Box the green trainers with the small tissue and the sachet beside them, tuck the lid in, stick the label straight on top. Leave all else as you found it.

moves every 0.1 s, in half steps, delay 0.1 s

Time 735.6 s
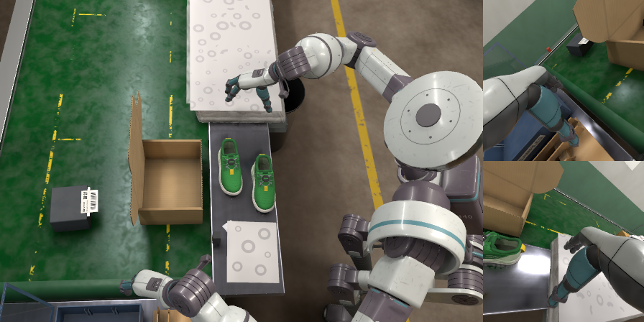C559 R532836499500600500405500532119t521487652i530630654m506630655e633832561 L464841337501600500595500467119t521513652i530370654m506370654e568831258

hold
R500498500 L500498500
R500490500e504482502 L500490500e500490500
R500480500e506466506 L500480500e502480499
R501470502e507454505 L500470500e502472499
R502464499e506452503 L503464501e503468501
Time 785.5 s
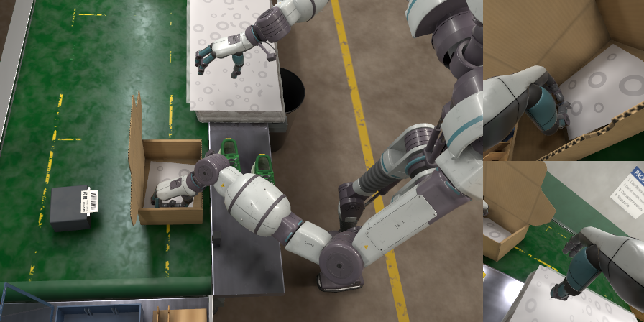C559 R506817515479598500402479496092t522502653i530614655m506614654e621756602 L470867413496598479600505502002t524458633i527426636m509446593e589808352

R501502497 L501470502t500507500i499493499
R503504489 L501444506t500509500i499492499
R506508475 L502424508i499494500e484482488
R510514462500498500500 L501412509e479478487
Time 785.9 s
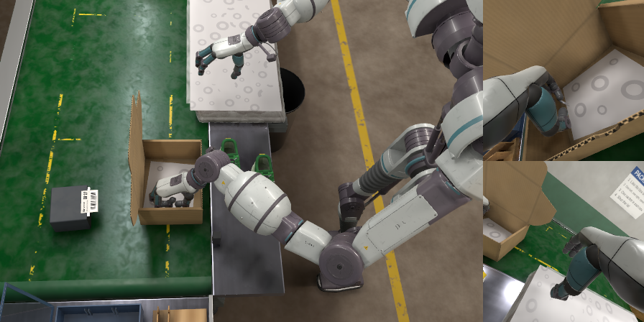C559 R506817514479598500402479496092t522502653i530614655m506614654e621757602 L471861414496598479600505502013t524465633i526418635m509445593e589807351

R513520446t500501500 L503414505e481478488
R515526431499498503500t500503500i500499500m500499500e475544473 L506418499500500500500e486482485
R517526418t499500500i500501500 L512422488503500501500e495484475
R521532409501498502500t500501500 L522432474505500501500e509488460
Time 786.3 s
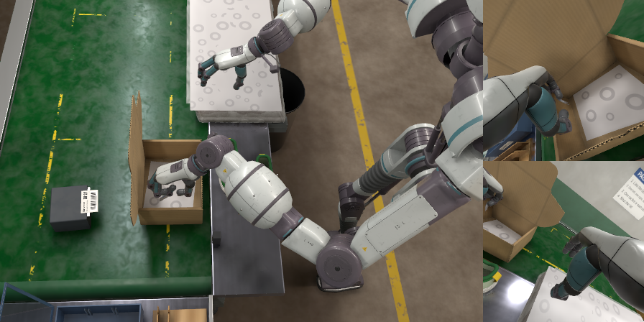C559 R509821504478598499403478495091t522502653i530614655m506614654e617763598 L471843415495598479600506502018t524468633i525415635m509445593e585803348

R521534402501498502500t500505500i500498500m500498500 L530436460507500505500
R522534399500498504500t500501500i500499500m500499500 L538444443510500506500
R524536398t500501500i500501500m500499500 L547454431512500505500
R525534400501498502500t500498500i500499500e471570434 L553460420513500506500
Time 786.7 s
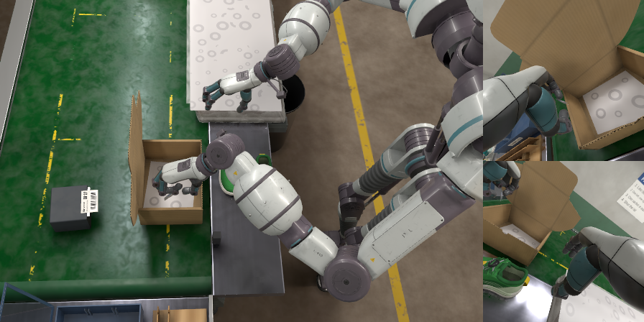C559 R513828485477597499403477494087t522506653i530613655m506613654e611778587 L477829407492598484600509502018t524468633i525415635m509445593e590801338

R523534401501498502500t500499500m500499500e470564432 L557464416514500508500
R521534405500498504500t500502500i500500499e474562432 L560466412514502508500
R520532412t500499500i500501500 L557468418513502506500
R513520439501498502500t500499500i500499500 L543474435510500506500
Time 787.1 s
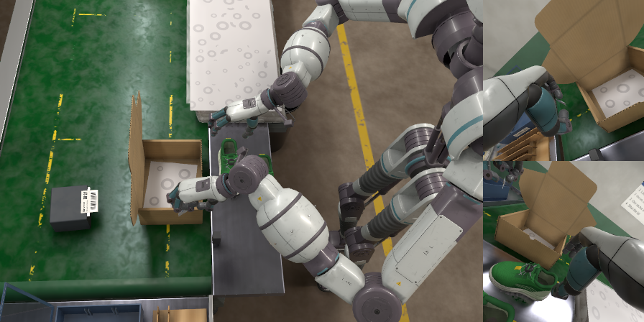C559 R518835464475597498403475493087t521504653i530613655m506612654e605792573 L488821391486599494599514503018t524468633i525415635m509445593e605800319

R507510468t500499500 L529482458506500503500
R501506490 L514494480
L504498495502500499500
hold
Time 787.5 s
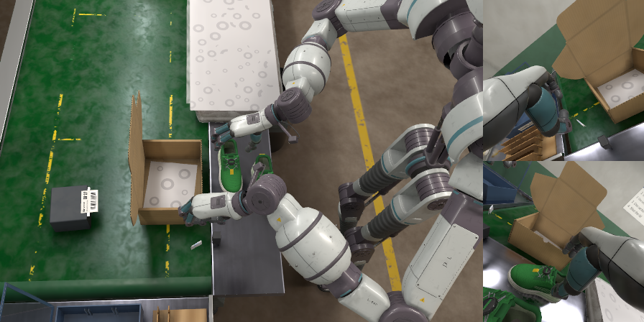C559 R520838455474597499404474492087t521504653i530612655m506612654e603798566 L495817381483598499598517503018t524468633i525415635m509445593e615797309

hold
L499502498
Le498494497
R503500501
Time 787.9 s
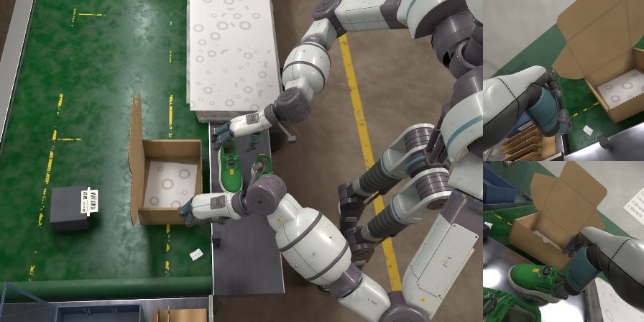C559 R519838455474597499404474492087t521504653i530612655m506612654e603798566 L495817381483599499598517503018t524468633i525415635m509445593e615797309

R505502501 L499500498
hold
hold
hold
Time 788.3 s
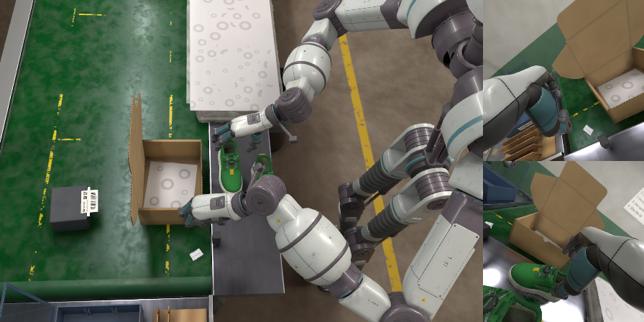C559 R520838456474597499404474492087t521504653i530612655m506612654e604798566 L495817381483599499599517503018t524468633i525415635m509445593e615796308

R502500499
L500504500500502500500
L497514499499508498500
L496528498498518497500t500501500i500499500
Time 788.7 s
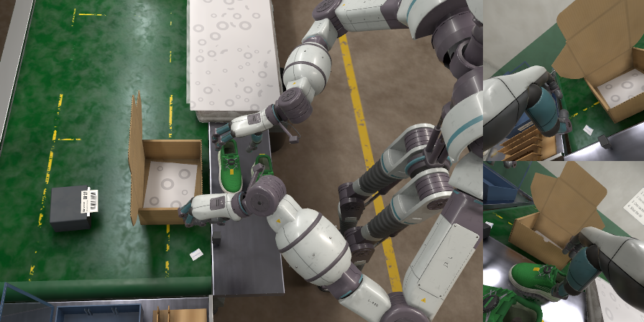C559 R520838455474597499404474492087t521504653i530612655m506612654e604798566 L495818381483599499599517502018t524468633i525415635m509445593e615796308

L495544496498528497500
L494556494497536495500i500499500
L494564494499540494500t500501500
L494562494499540494500t500501500i500499500
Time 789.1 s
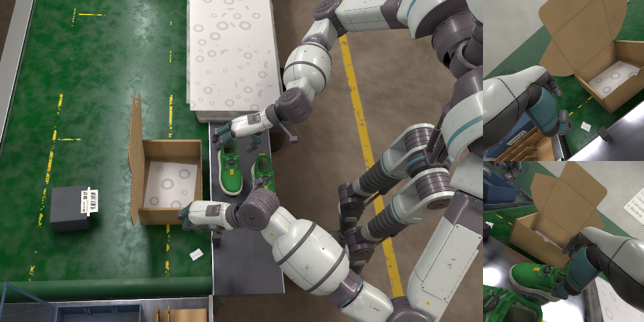C559 R521838455474597499404474492087t521504653i530612655m506612654e604798566 L494828380487599500597513481019t524469633i525414635m509445593e617793305

L494564494499540494500
L493562495498540492500t500501500i500499500
L493564495498540492500
L494562494499540494500t500501500i500499500
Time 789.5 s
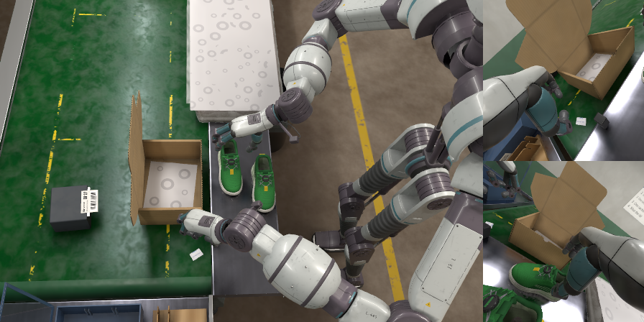C559 R521838455474597499404474492087t521504653i530612655m506612654e604798566 L493841380492600501588508454021t524470633i525413635m509445593e615789302

L494564494499540494500t500501500
L494562494499540494500t500502500
L493562495498540492500t500501500
L494560497498538492500
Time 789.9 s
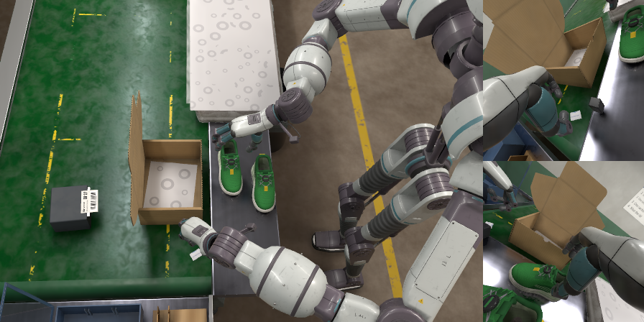C559 R521838455474597499404474492087t521504653i530612655m506612654e604798566 L492854378496600501572503431022t524471633i525413635m509445593e610786303

L495548499499532494500
L496534498498522497500
L499518498
L502506499500504500500
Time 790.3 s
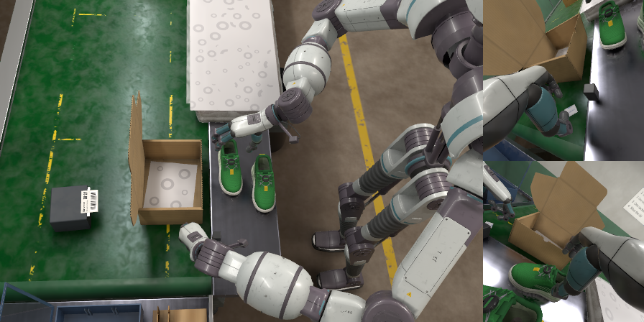C559 R520838455474597499404474492087t521504653i530612655m506612654e604798566 L491863378500600500557500418023t524472633i525413635m509445593e604788308

hold
L500500500500500500500
hold
hold
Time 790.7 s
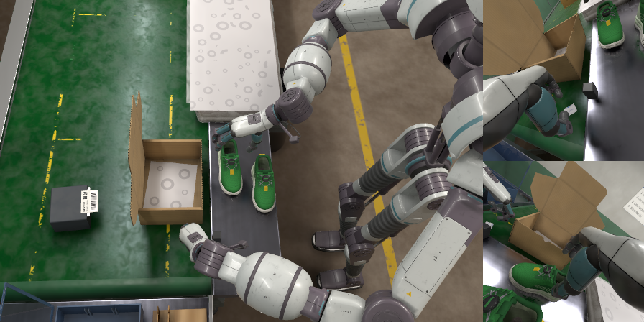C559 R521838455474597499404474492087t521504653i530612655m506612654e604798566 L491863378500600500556500417023t524472633i525413635m509445593e603788308

L501500502
hold
hold
hold
L500512500
